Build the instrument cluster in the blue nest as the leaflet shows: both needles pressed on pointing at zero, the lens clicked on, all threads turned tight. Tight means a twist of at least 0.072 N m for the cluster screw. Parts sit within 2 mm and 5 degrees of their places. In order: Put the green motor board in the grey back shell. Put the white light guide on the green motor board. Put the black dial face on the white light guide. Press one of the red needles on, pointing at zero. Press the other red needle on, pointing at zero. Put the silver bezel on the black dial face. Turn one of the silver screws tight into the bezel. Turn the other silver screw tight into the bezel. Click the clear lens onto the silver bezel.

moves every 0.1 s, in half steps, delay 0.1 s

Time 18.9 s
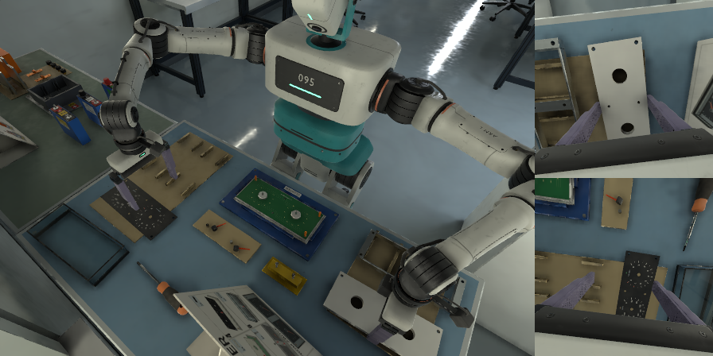C549 R413667380501600500439501421128e419592455 L565683299500600500445500417099e628605338

R420532499e501522490
R448550499e499530491
R473548498
R492536498
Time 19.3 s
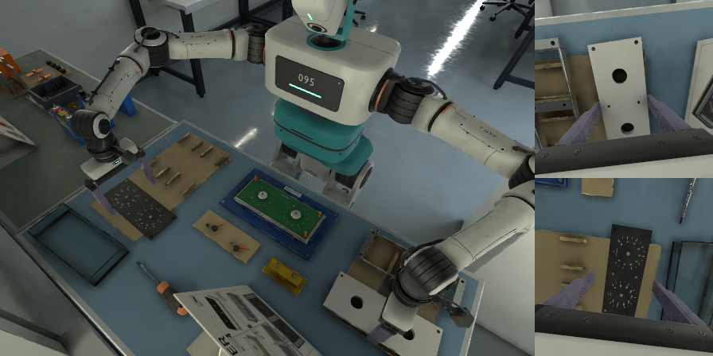C549 R400676381501600501439501421128e419598452 L564683299500600500445500417099e628604338

R499518498
hold
R500500500
hold
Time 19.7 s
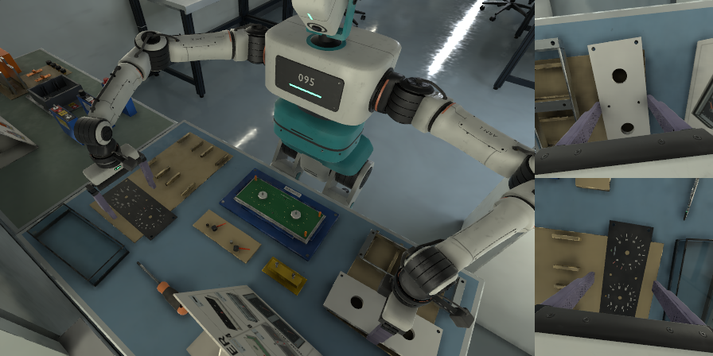C549 R400679380500600500439500421128e419599452 L564683299500600500445500417099e628604338

L500498500
L500480500
L498458501
L494444506
L487444517
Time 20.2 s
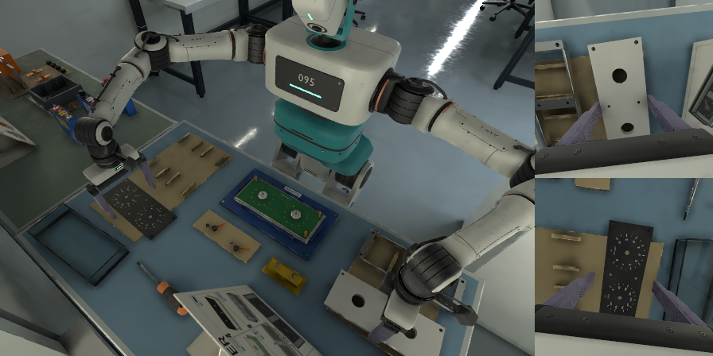C549 R400679380500600500439500421128e419599452 L564677299500600500445500416099e629603338

L469458542
L451478566499502498500
L439490581
L437498589e469486483
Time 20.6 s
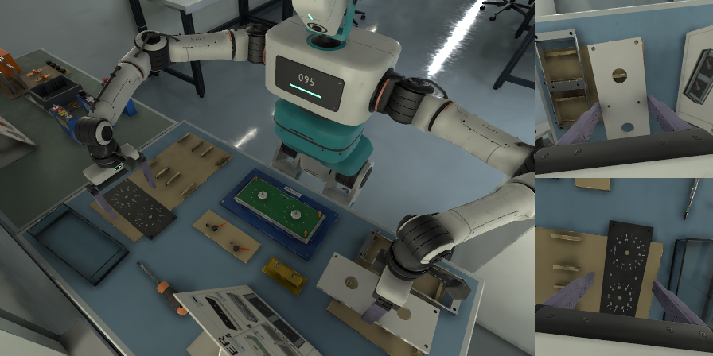C549 R400679380500600500439500421128e419599452 L556669310500600499444499417099e626601337

L435500590503502501500
L433500591
L433500591501502502500
L435500590501502502500
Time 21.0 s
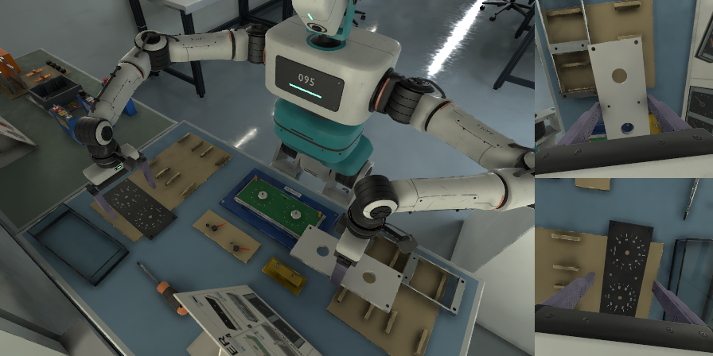C549 R400679380500600500439500421128e419599452 L542669331501600499444500417099e615599332

L435500590503502501500e424482478
L432500589e412478481
L435500590501502502500e406482486
L435500590501502502500
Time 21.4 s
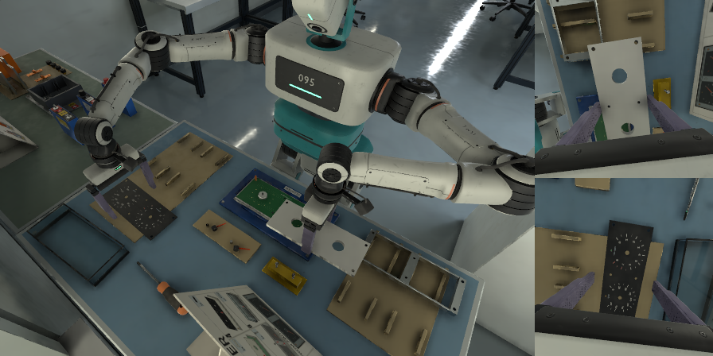C549 R400679380500600500439500421128e419599452 L529669348501600499443500418099e600595328

L435500590
L436500587501502502500
L442504579
L452508564501502502500
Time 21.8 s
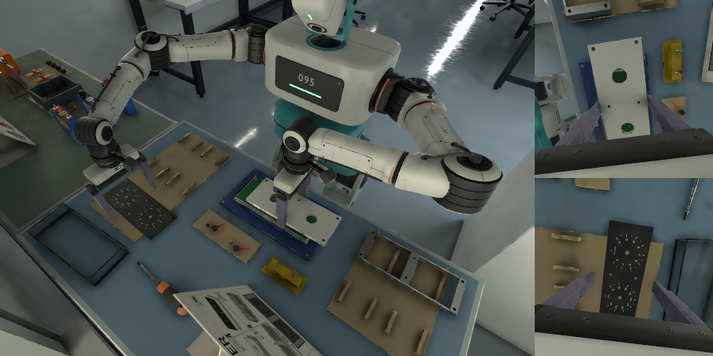C549 R400679380500600500439500421128e419599452 L513669371500600499442499419099e571593329

L471518538
L489524516
L497516502e496504500
Le499494503
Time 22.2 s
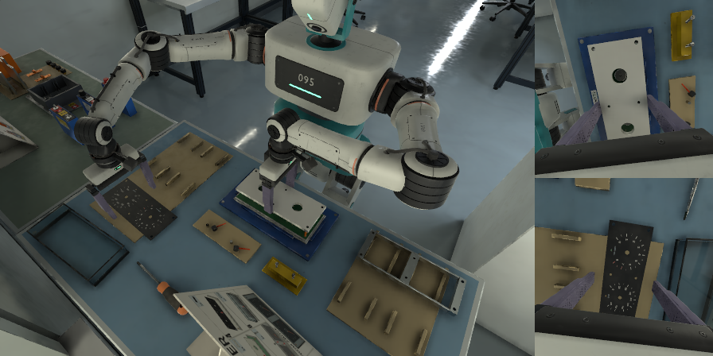C549 R400679380500600500439500421128e419599452 L508673378500600499441500419099e565595330

hold
hold
hold
hold
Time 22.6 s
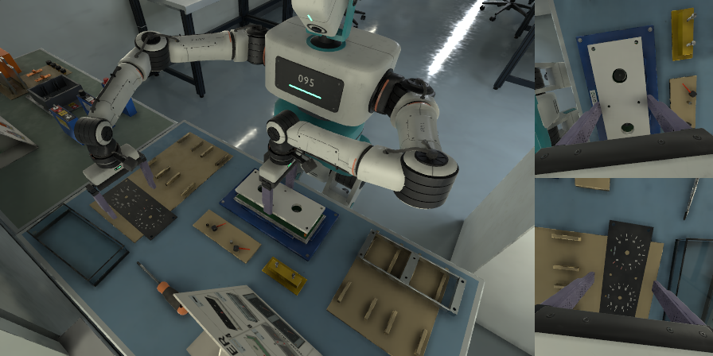C549 R400679380500600500439500421128e419599452 L508674378500600500441499419099e565594330

L498502501
L498506501
L498508501
L498508501
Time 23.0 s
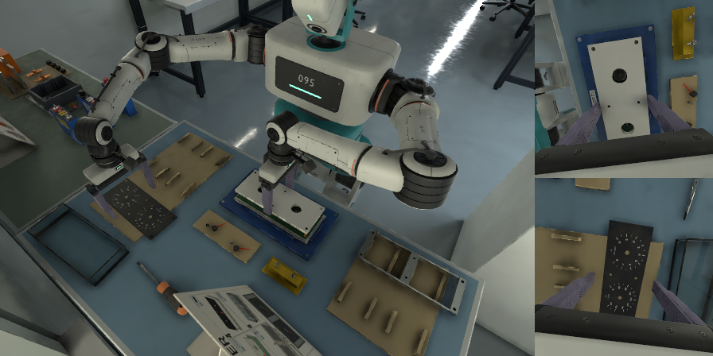C549 R400679380500600500439500421128e419599452 L507675378500600500441500419099e564594330

L500508500
L500508500
L500510500
L500510500
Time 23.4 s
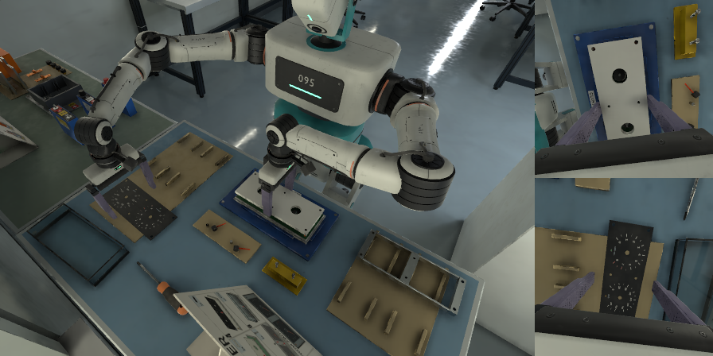C549 R400679380500600500439500421128e419599452 L507677378500600500441500419099e564595330

L500510500
L500508500
L500508500
L500508500
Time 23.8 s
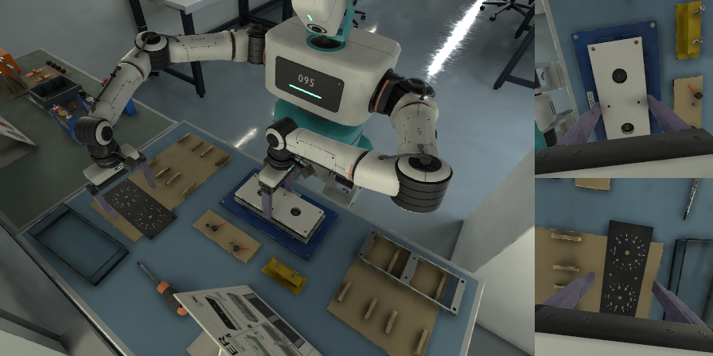C549 R400679380500600500439500421128e419599452 L507679378500600500441500419099e564597330

L500508500
L500510500
hold
L500502500
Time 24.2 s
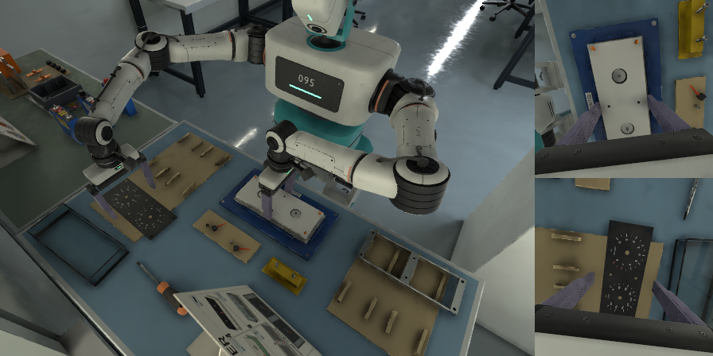C549 R400679380500600500439500421128e419599452 L507681378500600500441500419099e563598330

hold
hold
L500502500500500500516
hold
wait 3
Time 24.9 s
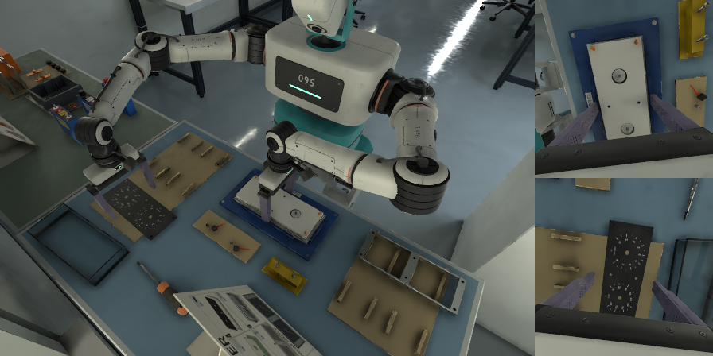C549 R400679380500600500439500421128e419599452 L507681378500600500441500419115e563598330

hold
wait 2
R503516501500500500488 L500476500
R503532501 L503450498500500500512
R501534502498502501500 L521438488
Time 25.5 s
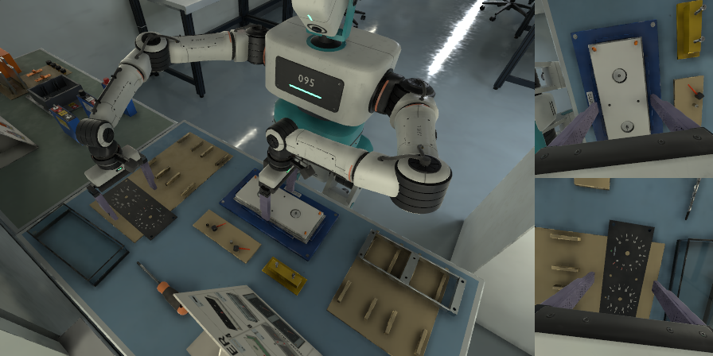C549 R400682380500600500439500421126e419601452 L507676378499600500441500419115e564595330

R501526502 L543440474
R501514502500500500500 L570460458
R502504499 L591486446
L601500440e632508498
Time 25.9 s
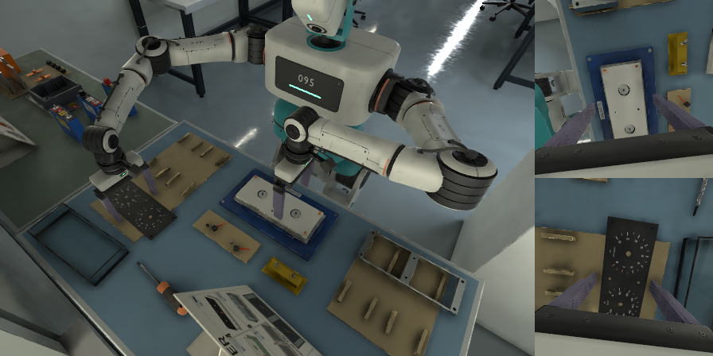C549 R400686381500600500438500421116e419603452 L519667371499600500441499419127e577592328

L603500438
L604500440
L606502439
L605502437
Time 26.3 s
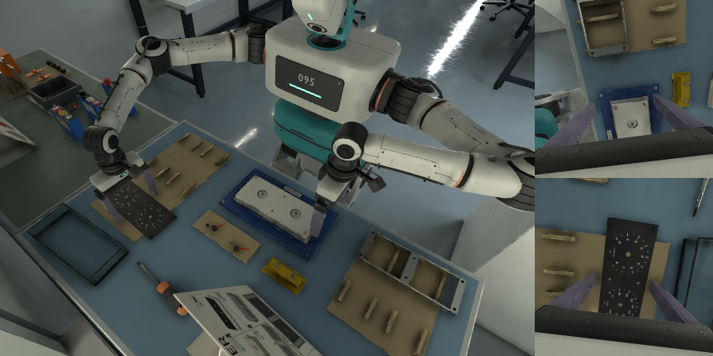C549 R400686381500600500438500421116e419602452 L542667357499600500441499419127e609596330

L605500437
L605500437
L605502437
L604502436
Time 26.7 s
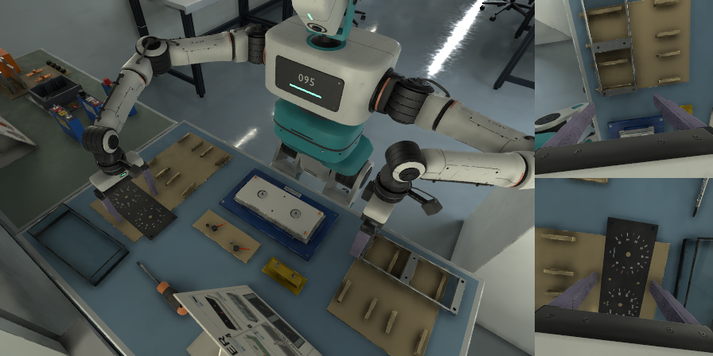C549 R400686381500600500438500421116e419602452 L565667343499600500441500419127e638604345

L603502438
L593508445e542526563
L577516454e525524546
L547524470
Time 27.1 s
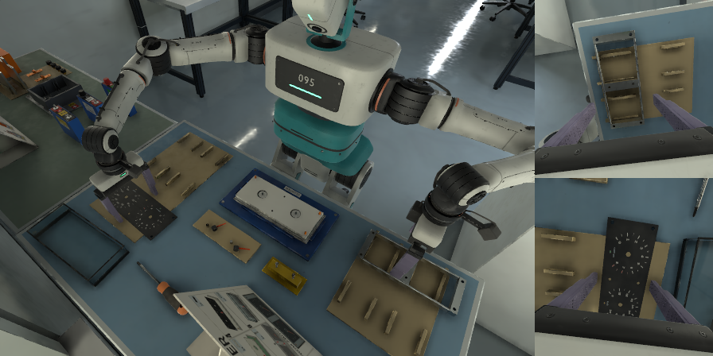C549 R400686381500600500438500421116e419602452 L587668330499600501441500419127e654611365

L520530486
L507522496
L502506499499500498500
hold
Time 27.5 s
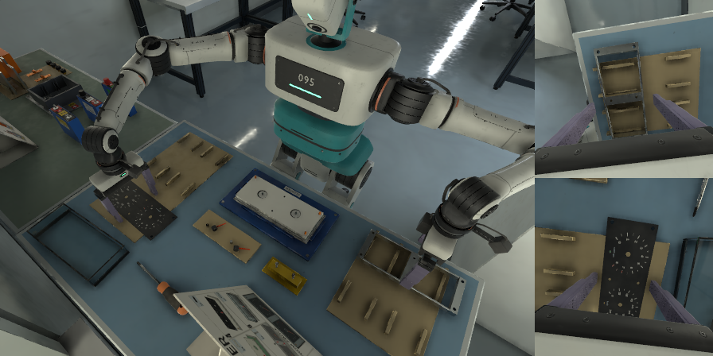C549 R400686381500600500438500421116e419602452 L590672328500600500441500419127e655612366

hold
hold
R500504500
R500508500
R500508500
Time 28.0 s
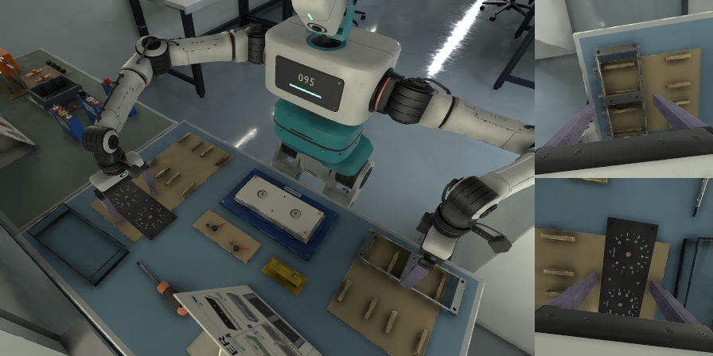C549 R400686381500600500438500421116e419603452 L590672328500600500441500419127e655612366

R500508500
R500500500
hold
hold
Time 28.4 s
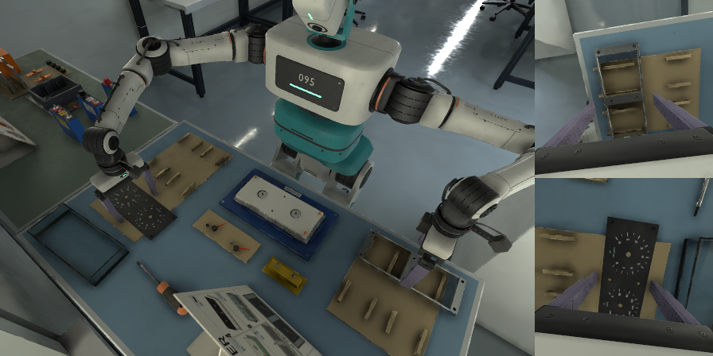C549 R400686381500600500438500421116e419603452 L590672328500600500441500419127e655612366

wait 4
R498502501
R498502501500500500472
hold
hold
hold
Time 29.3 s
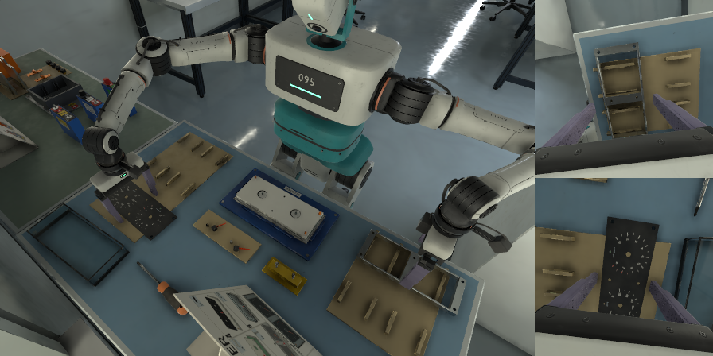C549 R400686381500600500438500421116e419603452 L590672328500600500441500419127e655612366

hold
hold
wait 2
R499480498
R500458500
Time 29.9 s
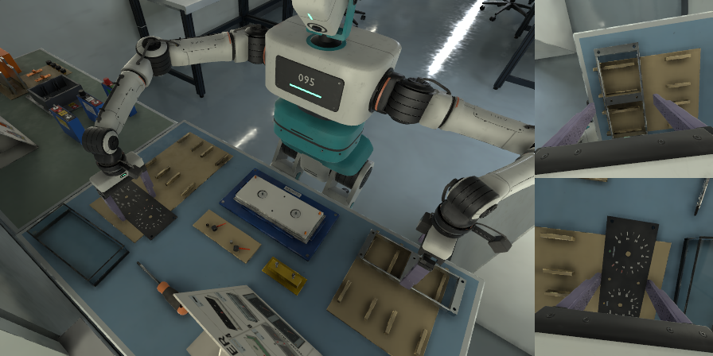C549 R400686381500600500438500421099e419603452 L590672328500600500441500419127e655612366

R503442498
R512438500
R535448500
R564464499e500474512
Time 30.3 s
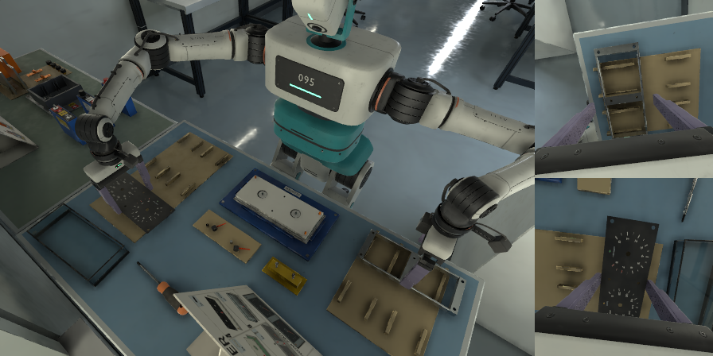C549 R402674381500600500438500421099e419597454 L590672328500600500441500419127e655612366

R591482499500498500500e501476509
R607494499e503482501
R611500499e505488492
R613500498501498497500e507490484
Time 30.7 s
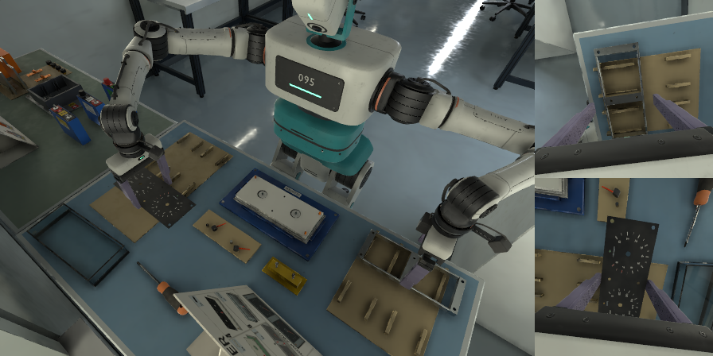C549 R423670380499600499439499421099e419592455 L590672328500600500441500419127e655612366

R615500497e510490478
R614500500e516488467
R614500500e518488464
R613500498e521492457
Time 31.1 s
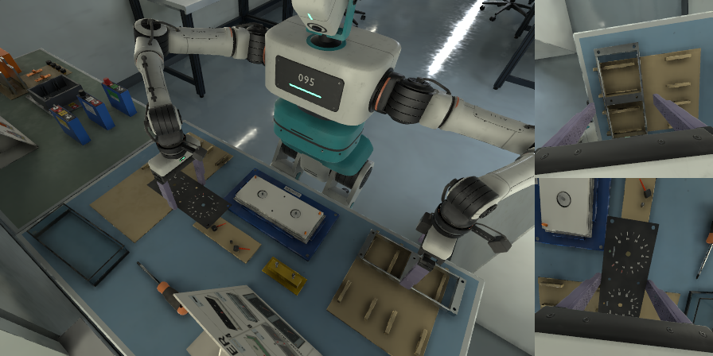C549 R448670380499600500439499420099e423590448 L590672328500600500441500419127e655612366

R613500498499498498500e527490451
R613500498e534490445
R613498498502498499500e540490441
R614500500e544490441
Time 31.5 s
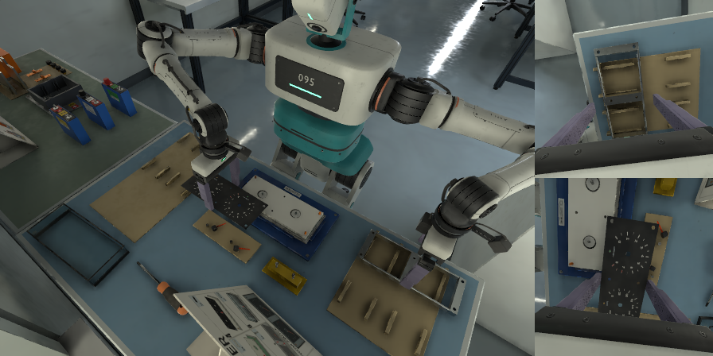C549 R473670379499600500440499420099e430587436 L590672328500600500441500419127e654612366

R613500498499498498500e550494440
R609500500e554496442
R598504500e555496448
R581508498
